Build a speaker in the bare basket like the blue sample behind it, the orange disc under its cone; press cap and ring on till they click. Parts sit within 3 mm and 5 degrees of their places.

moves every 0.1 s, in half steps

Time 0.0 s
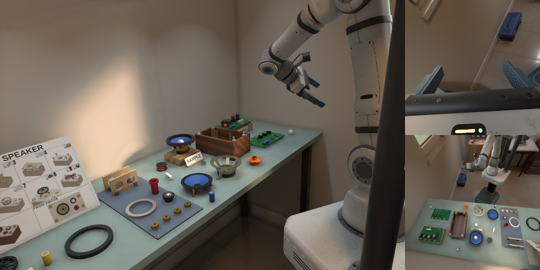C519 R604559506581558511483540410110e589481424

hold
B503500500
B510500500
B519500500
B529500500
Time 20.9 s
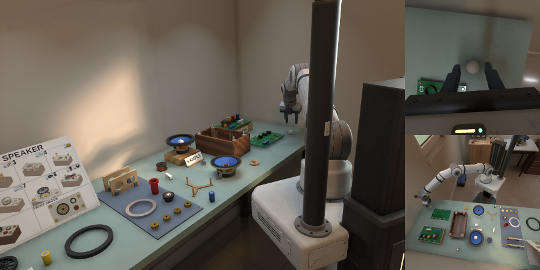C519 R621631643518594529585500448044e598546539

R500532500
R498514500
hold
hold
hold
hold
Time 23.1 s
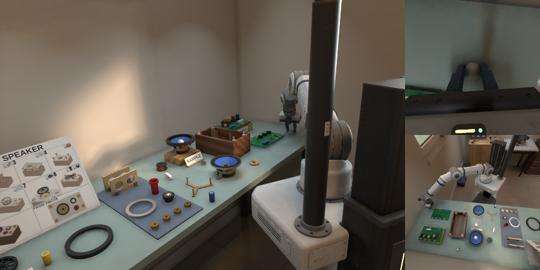C519 R621643643519594529585500447030e598553541

R500472500
R500444498
R498416498
R495396493
R486392486500498500500
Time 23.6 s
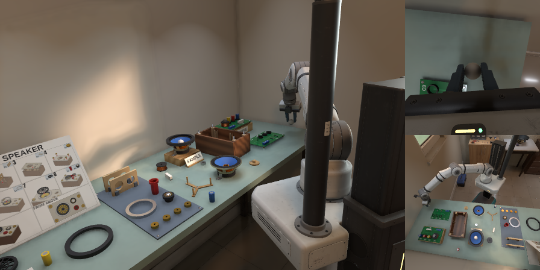C519 R620625643519594530585500447030e597544538

R470402468500496500500
R452422448500494500500
R436448432500492500500
R427476423500490500500
R423492418498490500500
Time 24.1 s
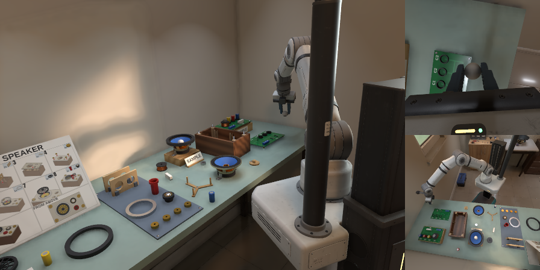C519 R605610627517593532588500453030e591519525

R421498416498488500500
R421500418498488500500
R421500418500488502500
R421500418500488502500
R421500416500486500500
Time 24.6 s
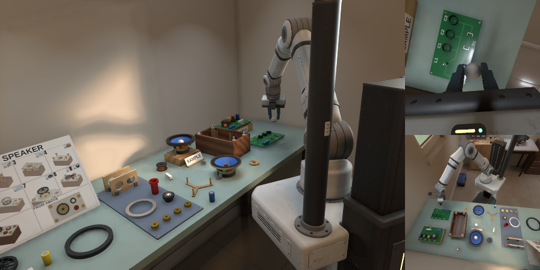C519 R585610606513593533593500463030e582504511

R421500418498484500500
R421500418498484500500
R421500418498484500500
R419500418500482500500
R419500418500482502500
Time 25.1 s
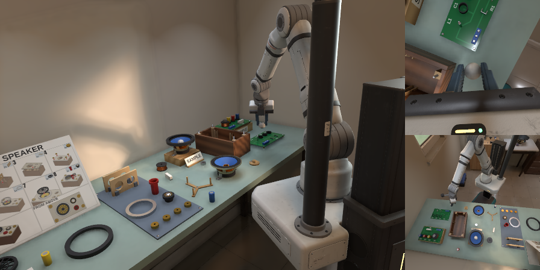C519 R564610585508593535597500478030e574494497

R421500418498480502500
R421500418498480500500
R421500418500478500500
R419500418500478500500
R419500418498476502500
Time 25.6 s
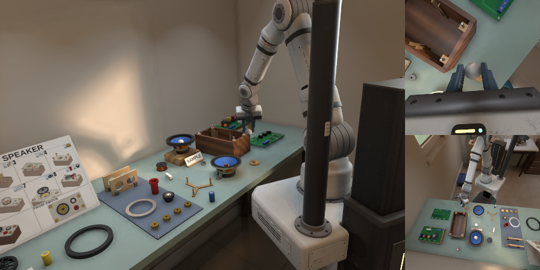C519 R543610563502593536600499496030e569488484

R419500418498476502500
R421500418500476500500
R421504416500474500500
R419512418498472500500
R426530427498474502500
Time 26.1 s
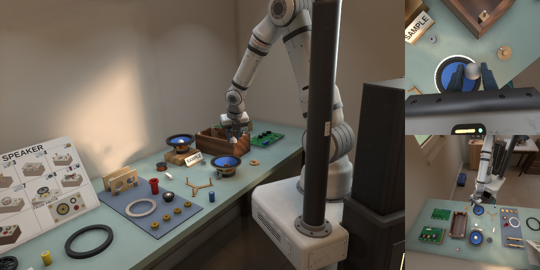C519 R525611544495594535599499517030e563485474

R439556438500478502500
R457572455500484502500
R475574475
R489562489500496500500
R496542498
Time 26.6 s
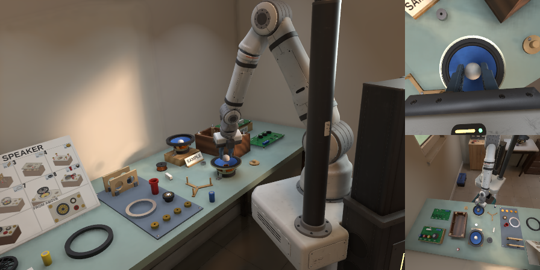C519 R515628533490594534596500529030e552491480

R498522500500500500500
R500508500
hold
hold
R500506500
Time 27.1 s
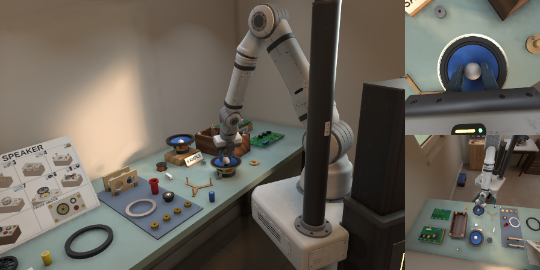C519 R515630533490594534596500529030e550492482

R500510500
R500512500
R500510500
R500512500
R500512500
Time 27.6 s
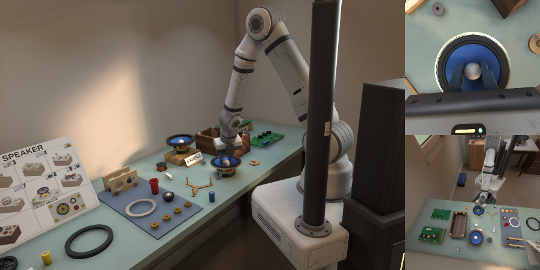C519 R515633533490594534596500529030e548494484

hold
hold
hold
R500502500
R500504500500500500507
hold
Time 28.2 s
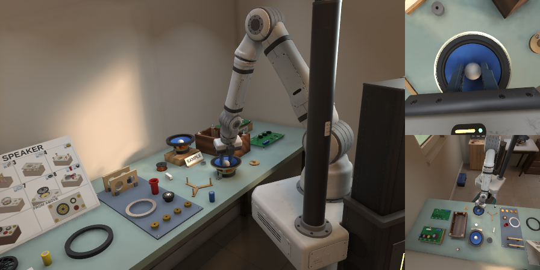C519 R515634533490594534596500529033e548495484

R500502502
hold
R500500500
R500492500
R500484500
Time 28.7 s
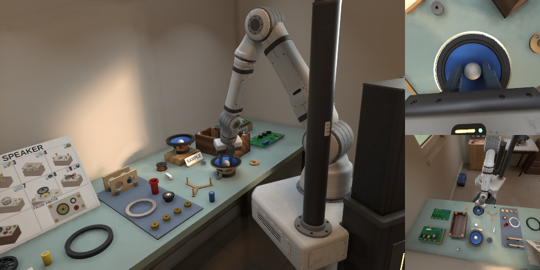C519 R515634533490594534596500529036e548494484

R500476504
R499474506
R498482504
R498490500
R500496500
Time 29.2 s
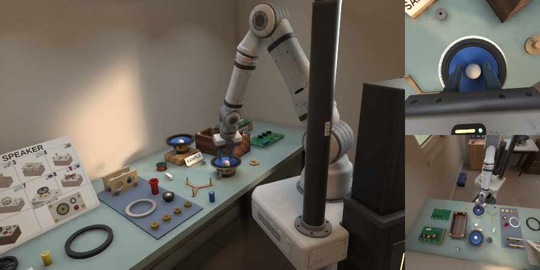C519 R514629534490594534596500529037e551492481

hold
hold
R500500500500500500463
hold
hold
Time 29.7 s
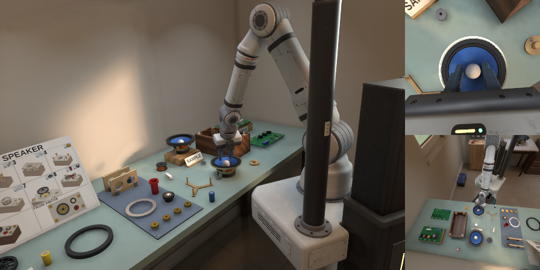C519 R514628534490594534596500529031e551492481

hold
hold
hold
hold
hold
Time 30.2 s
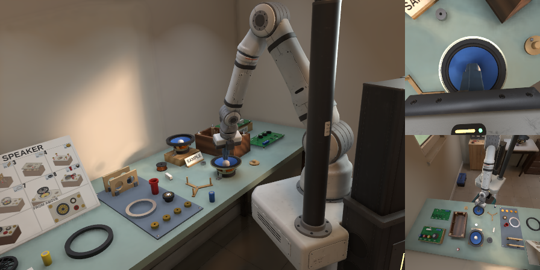C519 R514628534490594534596500529000e551492481

hold
R500504500
R500510500
R500514500
R500516500
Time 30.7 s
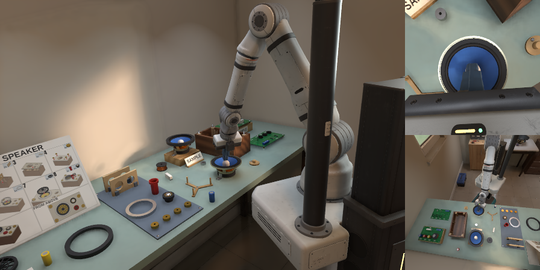C519 R514629534490593534596500529000e550492482

R500524500
R500528500
R500528500
hold
hold
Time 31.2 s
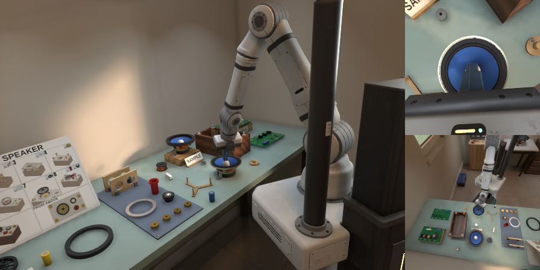C519 R514630534489593535596500529000e550493482

R500518500
R498506500
R493492493496498498500
R484478486498494500500
R460468465498486500500
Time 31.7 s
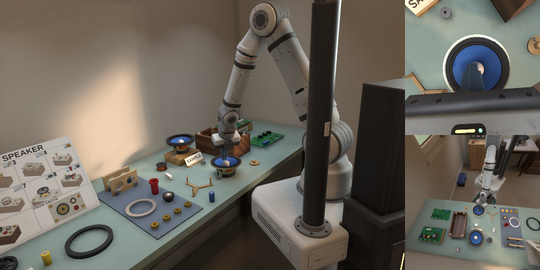C519 R512627532489594534595500532000e551492480

R436470446500478500540
R418482432500474500540
R414494427500474500540
R414500425498472500540
R414500425498472500540
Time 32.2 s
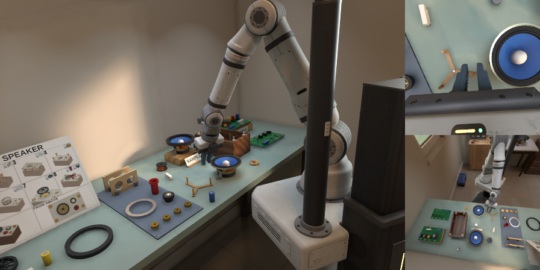C519 R491623514482594530585499553020e546490470

R412500425498474502540
R412500427500474502540
R414502427500474500540
R414502425500476500540
R412500425498478502534
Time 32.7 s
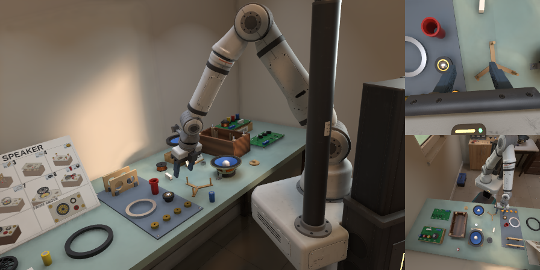C519 R468624495476594525571499570065e536493463

R412500425498478502500
R414500427498478500500
R414500427500478500500
R414500425500480502500
R414500425500482502500
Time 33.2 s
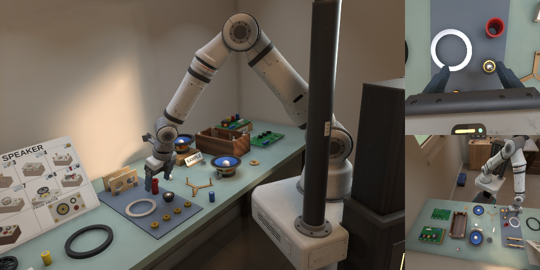C519 R446624476472594520557500582085e525499455

R416500427498482500500
R414500427498482500500
R414500427500484500500
R414500425500486502500
R416498425500486502500
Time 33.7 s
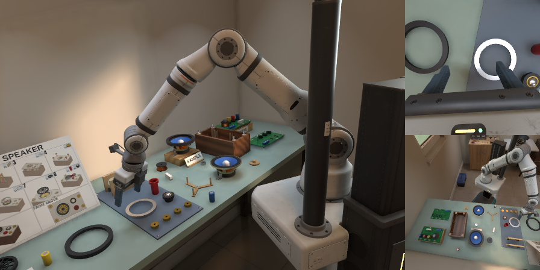C519 R424624457469594516545500589085e514508447

R416500427500486500500
R414502427500486500500
R416510427498488500500
R424528432498490502500
R434546444500492502500
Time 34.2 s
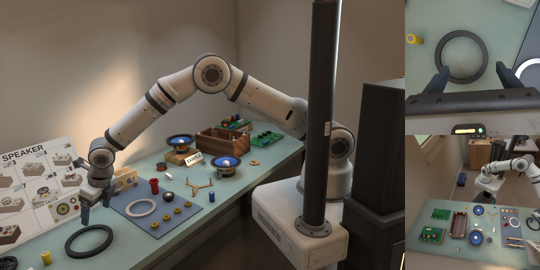C519 R403627439468594512535500594085e502522438

R454558462500494500500
R474558479
R491546493500498502500
R496532498
R500514500
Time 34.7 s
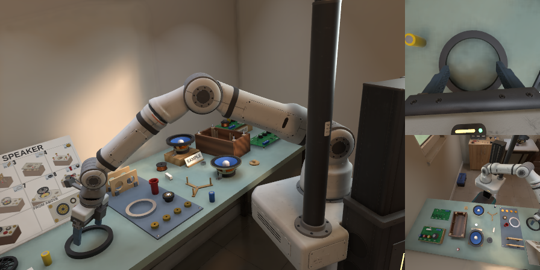C519 R398639435468594511533500595085e496534435

hold
hold
R500512502
R498526502
R498530502
R500520500500500500513
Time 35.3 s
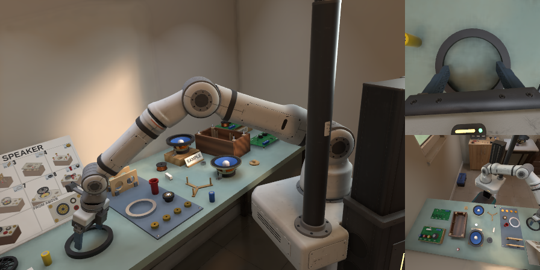C519 R397643435468594511533500595085e494537435

R502510500
hold
hold
R500498500
R500484500
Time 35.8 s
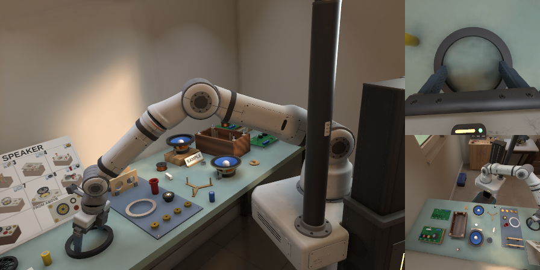C519 R398644435468594511533500595095e494538435

R500466500
R502442502
R505428505
R511430509
R515442512
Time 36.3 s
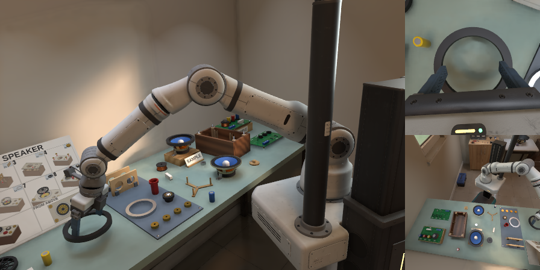C519 R399629436467594511533500595095e498529436

R515462512
R511476509
hold
R502496502
hold
hold
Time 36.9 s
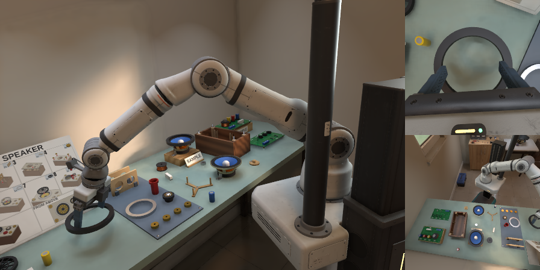C519 R401625438468594511533500595095e501524437

R511492509500502500500
R526484521
R548482540500506500500
R566488556500510500500
R579494566500512500500
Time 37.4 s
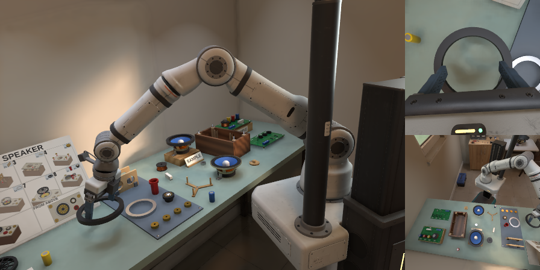C519 R410622445468594513536500593095e507516441

R584496569500512500500
R586498571500514500500
R586500571500514498500
R584500571500514498500
R584500571500516498500
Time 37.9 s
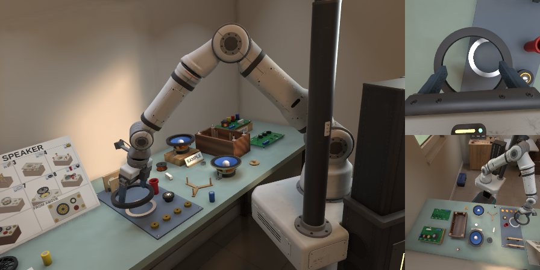C519 R432622463470594516547500588095e518504449

R586500571500518500500
R586500571500518500500
R584500571500518500500
R584500573502518498500
R586500573502520498500
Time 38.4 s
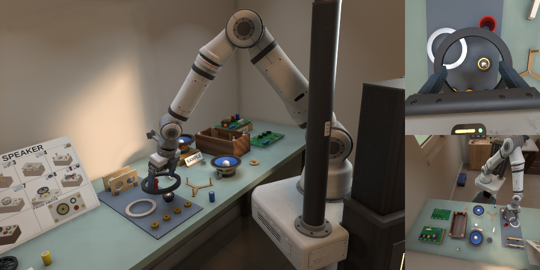C519 R452622480472594520559501581095e529496457

R586500571500520500500
R586498571500522500500
R584498571500524498500
R584500571500524498500
R584500571500524500500
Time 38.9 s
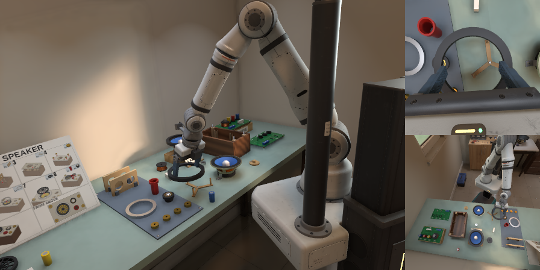C519 R476622500477594525575500566095e540491464

R586500571502526500500
R586498571502526498500
R586498571500526498500
R586500573500528500500
R584502571500528500500
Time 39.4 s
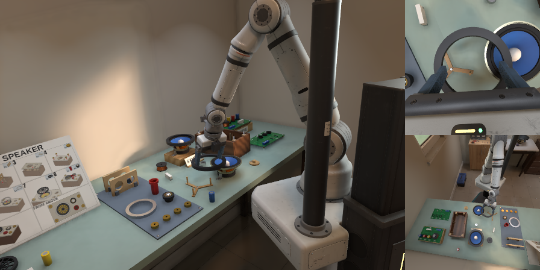C519 R498622519483594530588501547095e549489471

R581504566500526498500
R568508554500522498500
R553512543502518498500
R533516528502512500500
R516516514500506500500
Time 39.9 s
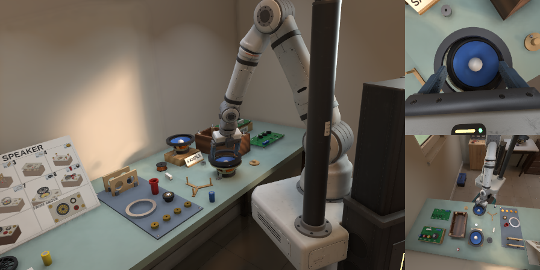C519 R514625531489594533595500530095e553490478

R505510505
hold
R500498500
hold
hold
R500504500
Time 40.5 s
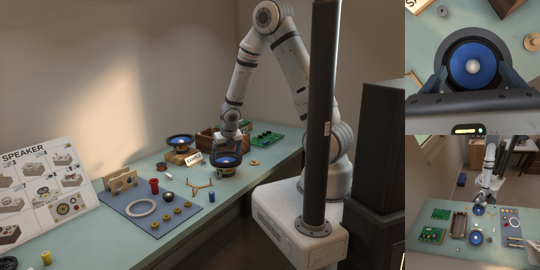C519 R515626532490594532596500529095e553490479

R500510502
R500510502
R500508500
R500506500
R500508500
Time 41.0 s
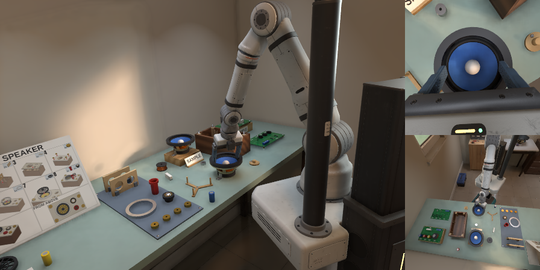C519 R515628532490594532596500529095e551491481

R500506500
hold
hold
R500500500500500500494
hold
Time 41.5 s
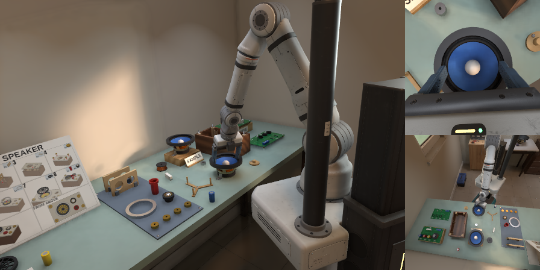C519 R515629532490594532596500529095e551492481

hold
hold
R500498500
R500494504
R497488508
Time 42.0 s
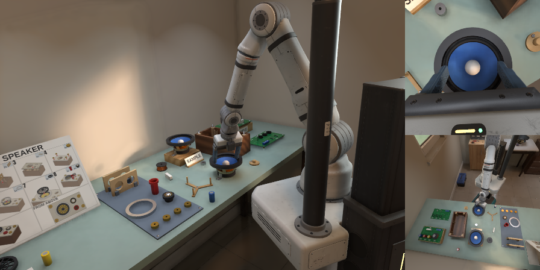C519 R515629532490594532596500529089e551492481

R497486510
R497488508500500500520
R499494506
hold
hold
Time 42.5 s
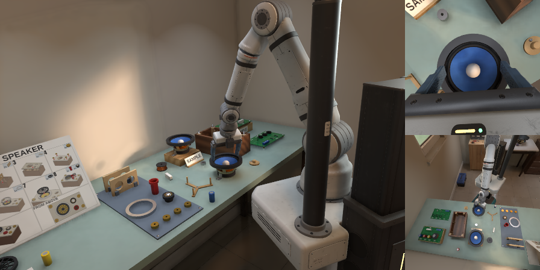C519 R514627534490594532596500529105e552491480

hold
hold
hold
R500504500
R500510500
R500516500
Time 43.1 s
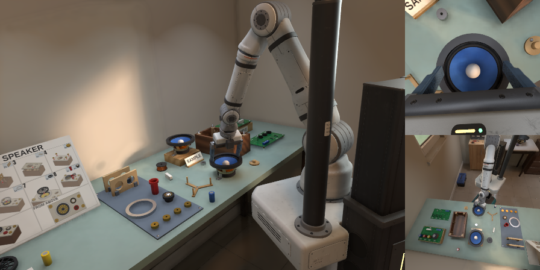C519 R514628534490594532596500529109e552492481

R500518500
R500522500500502500500
R500528500
R500530500
hold
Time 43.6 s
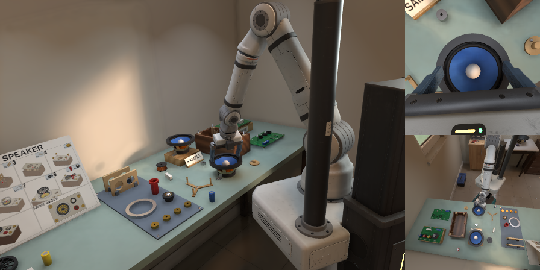C519 R514628534490593535596500529109e550492482

hold
hold
R500518500
R500506500
R500492500
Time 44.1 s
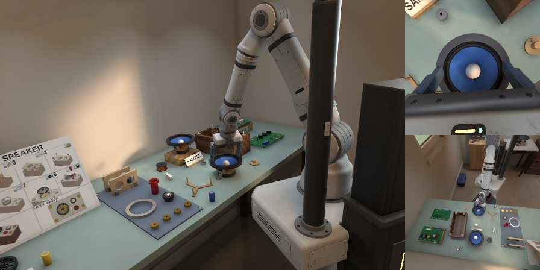C519 R514628534490594533596500529109e551492481

R502474498
R507446493
R512430485
R515434480
R515448478
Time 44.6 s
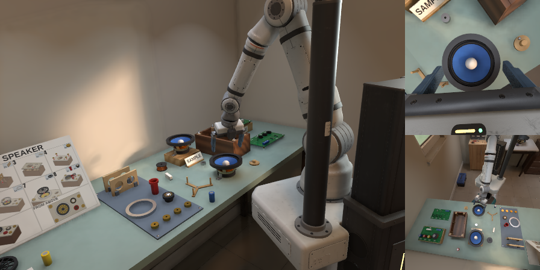C519 R517614531490594533596500529109e560486472

R512464483
R509478489
R504490497
hold
hold
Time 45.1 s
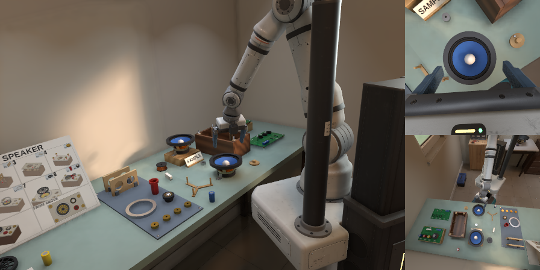C519 R518610529490594533596500529109e565483467

hold
hold
hold
hold
hold
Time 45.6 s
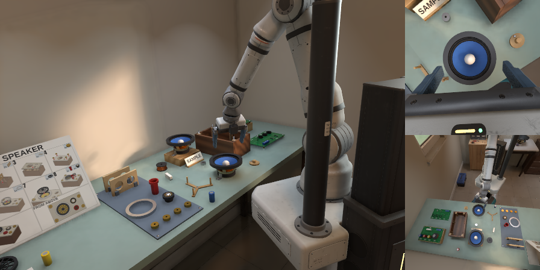C519 R518610529490594533596500529109e564483467

hold
hold
hold
hold
hold
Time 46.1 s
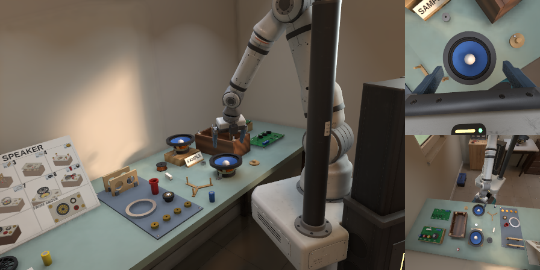C519 R518610529490594533596500529109e564483467

done
